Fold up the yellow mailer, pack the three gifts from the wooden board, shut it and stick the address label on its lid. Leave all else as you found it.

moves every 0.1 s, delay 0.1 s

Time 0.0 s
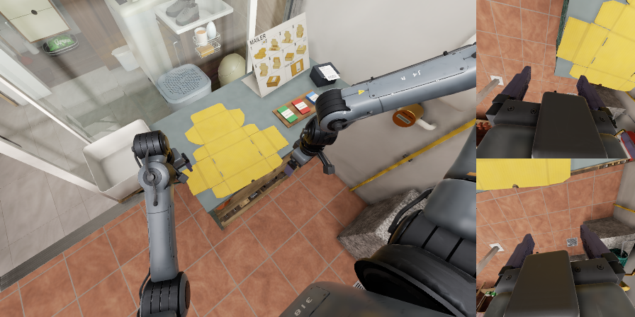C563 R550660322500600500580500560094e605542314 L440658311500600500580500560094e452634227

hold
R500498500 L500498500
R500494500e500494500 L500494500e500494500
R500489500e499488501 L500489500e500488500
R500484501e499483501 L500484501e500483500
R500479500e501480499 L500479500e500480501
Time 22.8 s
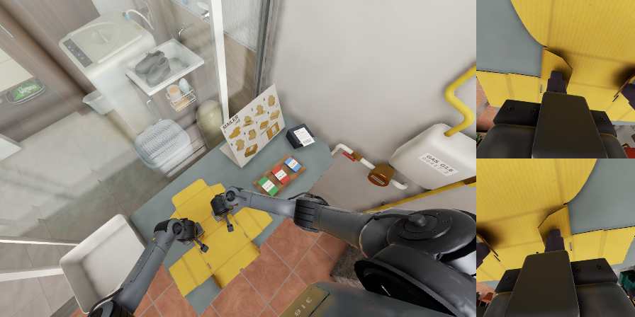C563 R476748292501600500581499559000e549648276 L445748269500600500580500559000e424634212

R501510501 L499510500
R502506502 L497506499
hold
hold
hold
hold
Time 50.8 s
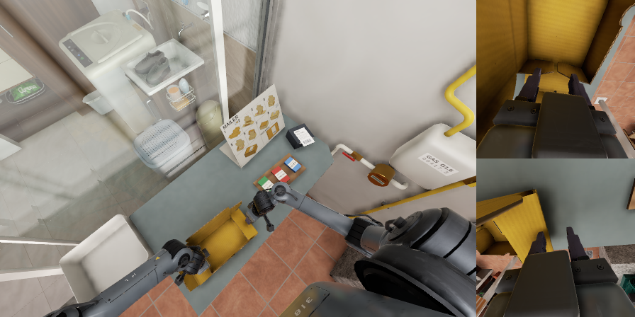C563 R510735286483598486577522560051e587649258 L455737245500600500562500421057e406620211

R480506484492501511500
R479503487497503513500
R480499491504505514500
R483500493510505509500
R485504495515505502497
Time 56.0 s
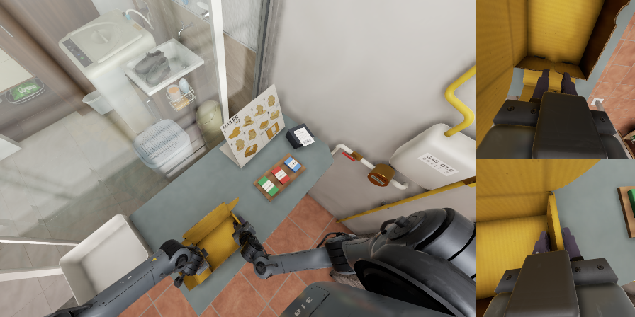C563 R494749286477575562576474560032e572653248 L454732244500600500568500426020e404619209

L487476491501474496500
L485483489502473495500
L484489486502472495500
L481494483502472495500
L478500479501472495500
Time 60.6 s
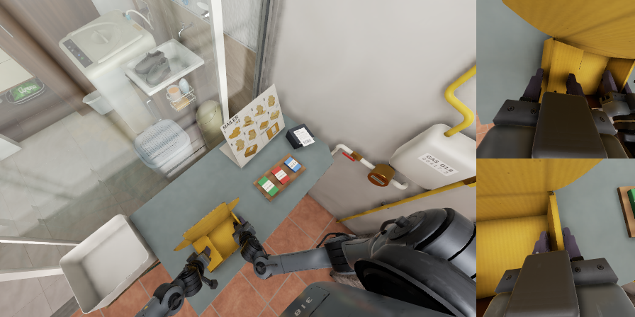C563 R494749286477575562576474560032e572653248 L454738250500592538575475561048e404631177

L499506503499499510500
L498507502499499510500
L498506502499499510500
L499505502499500510500
L498505502499500510500
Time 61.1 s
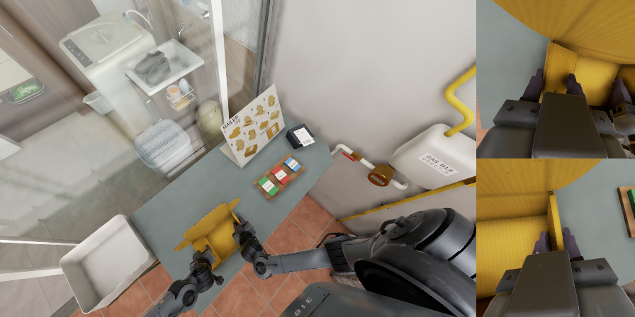C563 R494749286477575562576474560032e572653248 L454741252482591536577490563048e410635182

L498506501499499510500e509504517
L498506502499499510500
L496507502500500513500
L494508501501501517491
L491509500501502519500
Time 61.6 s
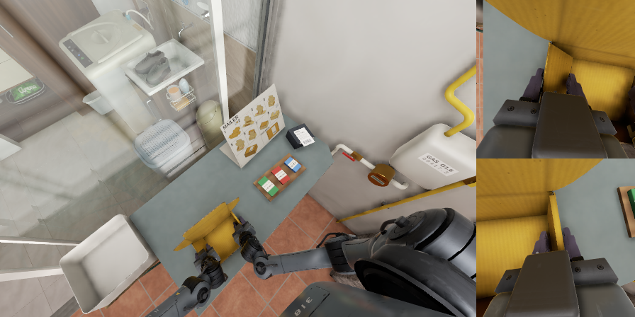C563 R494749286477575562576474560032e572653248 L452743253465587536577505563048e416638192

L489508498500502517481
L488506495500501512500
L488505493499500508500
L489504494
L494503497499500502490
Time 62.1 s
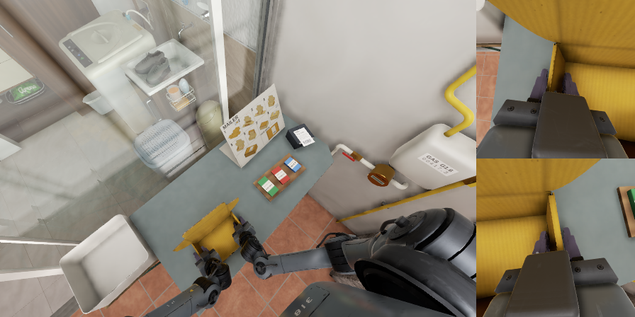C563 R494749286477575562576474560031e572653248 L448747251445574538575524561031e424640201

hold
hold
hold
L496503498
L496505498498499502509
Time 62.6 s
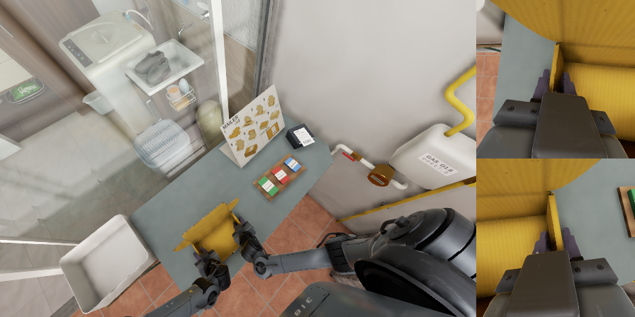C563 R494749286477575562576474560031e572653248 L447747251445574538576524561026e424640201

L496508498
L496510498498499503500
L496511498498500503500
L497512498
L497511499
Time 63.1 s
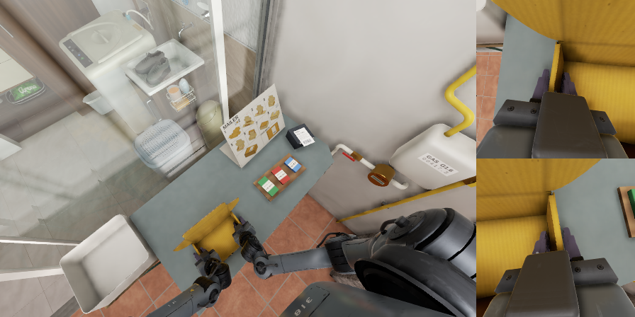C563 R494749286477575562576474560031e572653248 L447748251444575536575527561027e425641200

L497511499501500502497
L497510500501501502510
L498510500502501501504
hold
L498509501503501501500
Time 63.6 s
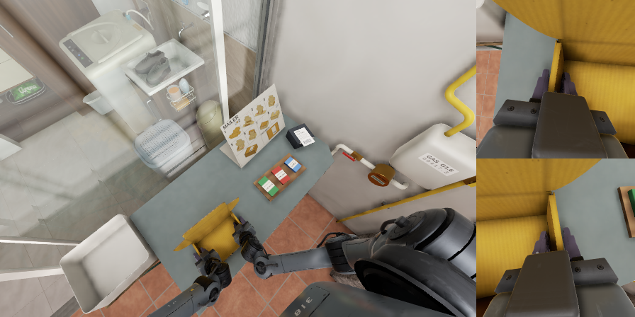C563 R494749286477575562576474560031e572653248 L447749250444576534575527561032e426641199

L498508501
L498507501503500502500
hold
hold
R497500504501499502509 L498502501503500502508
R494497508e498500508 L498496500
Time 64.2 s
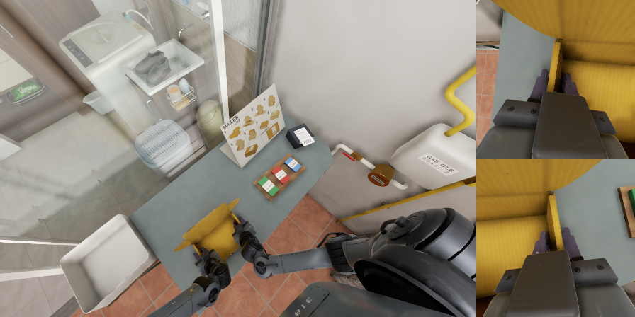C563 R494749286477575562575474560031e572653249 L447749251446576535575526560032e425641199

R494492508 L498491500
R498486502499500501500 L499486499501500501500
R504475492491501500500 L506476494498499492500
R509463489483502499503 L512466490496497484495
R513463495480502498500 L510464488494499481500e467488452
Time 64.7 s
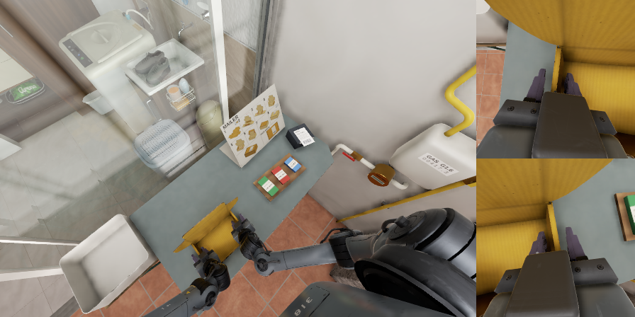C563 R493744287475576560575476561040e578652252 L447744250446576536576524561040e419638197

R519470505480502497507 L508467487491503481484e477493441
R524484521484501496500 L501475487489508484500e492499440
R529497535488500495507 L494485485488512487472e505504448
R531505541490499494500 L490491483487515488500e512506462
R532507541491499494507 L489492482486516489488e513507479
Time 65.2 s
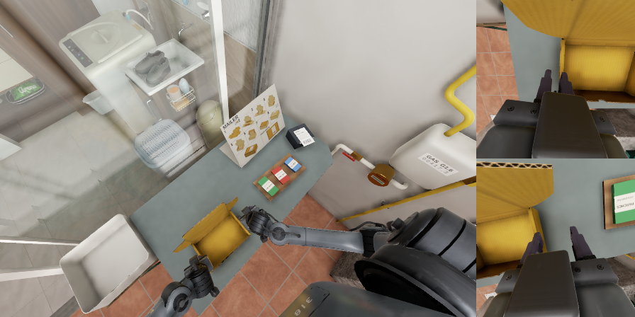C563 R505729293483594530577493564057e595646253 L450727242478595521586508551012e410635168

R532507541491500494500 L489492481486515489500e510507496
R533507541490499494507 L490492481486515490500
R531506542490499495500 L492494487490510493500
R531506541491499495507 L497498496
R532506540491500494500
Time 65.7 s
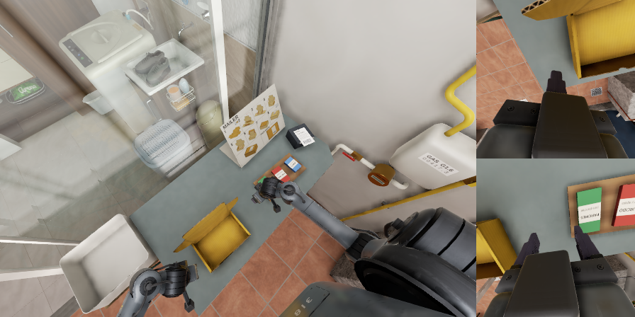C563 R523733316492599513575497566071e585651248 L445722233500600501597500525000e413637165

R531506539491500494500 L501501500499500500500
R519503527494499496500
R507501510
hold
hold
